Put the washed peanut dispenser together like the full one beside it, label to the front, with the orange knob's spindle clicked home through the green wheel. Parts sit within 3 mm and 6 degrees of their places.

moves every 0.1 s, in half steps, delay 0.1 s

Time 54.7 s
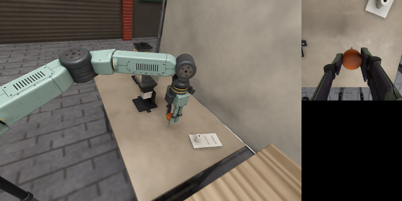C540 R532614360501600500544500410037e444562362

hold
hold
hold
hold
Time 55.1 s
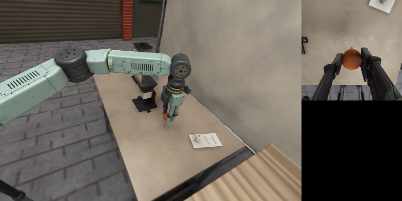C540 R530615360500600500544500410037e440562362

hold
hold
hold
R475504511508500485500
R449508523515500469500
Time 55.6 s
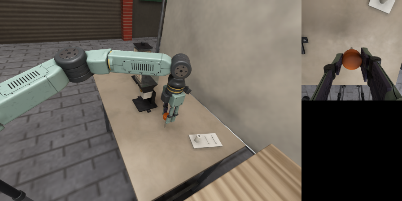C540 R530615360500600500544500410037e440562362

R426510530519500458500
R418512532521500454500
R412514537523500450500
R409516541526500446500e318530533
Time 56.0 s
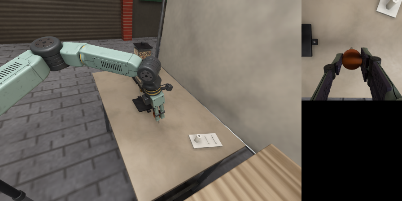C540 R519617365524596512544500410037e410560376

R413516545526500446500
R414516549526502446500
R418514558526502446500
R423512562526500446500
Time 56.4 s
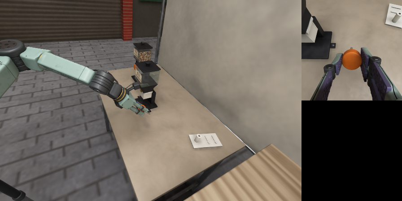C540 R497620376563571532545500410037e370570379

R435510562523500450500
R448508557521500458500
R454510554520498464500e426638416
R454512554520498464500e447662394
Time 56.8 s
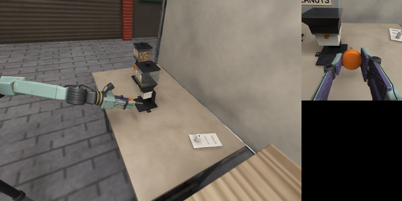C540 R482622389584537540544499410037e340600366

R454510556518500462500e468662380
R462506552518500466500e490622400
R482504540513498475500e512576441
R501504528507498487500e521546474
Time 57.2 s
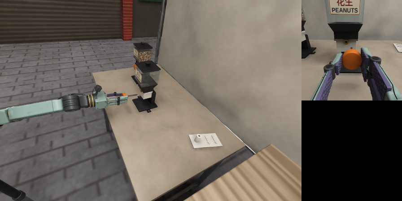C540 R473624400590507544544500410037e333631344

R505502515503500494500
hold
hold
hold
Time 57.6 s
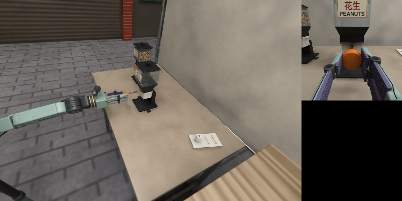C540 R473625404590500544544500410037e335636341

R510500505
R519498510500502500500
R521498510e521506514
R517500508e519512506
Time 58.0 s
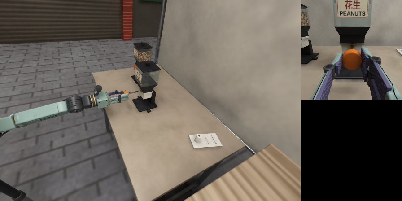C540 R474625405590500544544500410037e337636343

R517500508e520512504
R517500508e520512504
R517500508e522512504
R519500510
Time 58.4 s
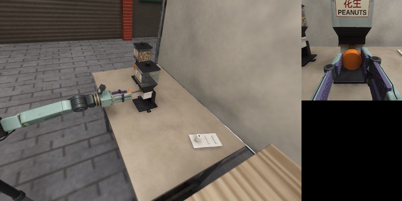C540 R479624407590500543543500410037e341638344

R523500510
R527500513e534518506
R531500515e540522504
R531500515e540520504
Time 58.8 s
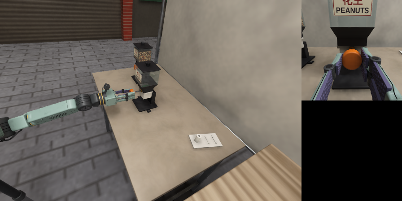C540 R484624409590500543543500410037e347641346

R531498515e540518504
R529500515e538518504
R527500513e534514504
R521500510e528512501
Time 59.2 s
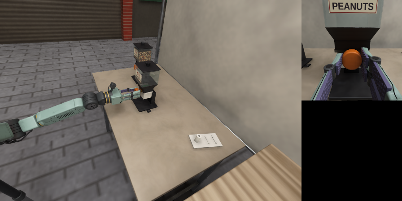C540 R490624412590500543543500410037e356644348

R521500512e528508503
R525500515
R527500515
hold
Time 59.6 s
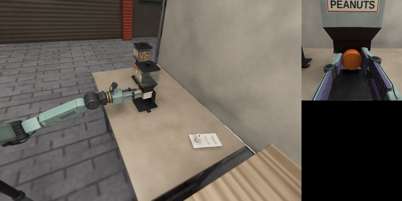C540 R491624413590500543543500410037e358646347

R525500515
hold
R523500512
R511500507
R498500500
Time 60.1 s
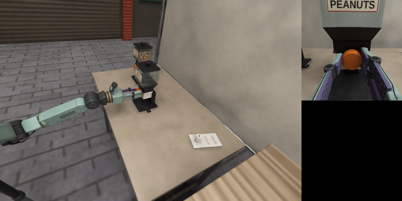C540 R491624413590500543543500410037e358645347

R496500500
R496500498
hold
hold
R496500500500498500517
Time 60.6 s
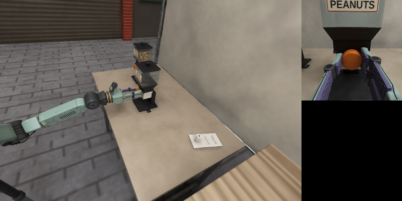C540 R491624413590500543543500410037e358646347

hold
hold
hold
hold
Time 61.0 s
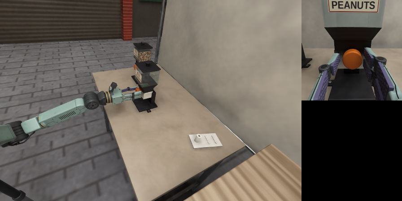C540 R491624413590500543543500410054e357646346

hold
R487500493500500500526
R464500482
R443500472
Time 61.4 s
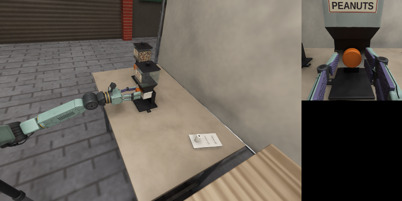C540 R489625412590500543543500410057e357646346

R431498467
R435500467
R448500474
R465502484e457480485
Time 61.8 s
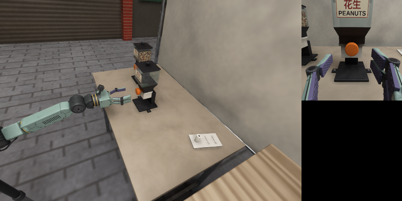C540 R475624405590500544544500410080e344646337

R485502492e476484497
R496500498
hold
hold
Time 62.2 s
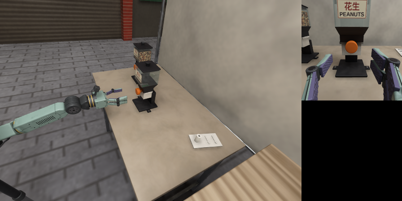C540 R472624403590500544544500410080e339644335

hold
hold
hold
hold
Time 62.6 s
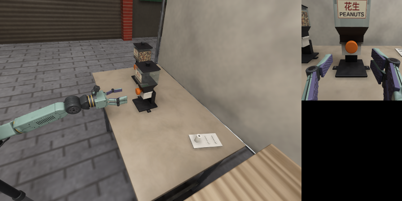C540 R472624403590500543543500410080e339643335

hold
hold
hold
hold
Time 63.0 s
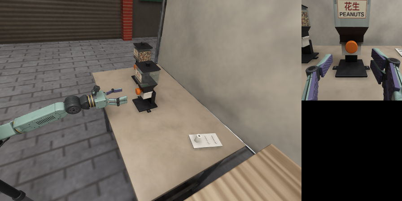C540 R472624403590500543543500410080e339643335

done
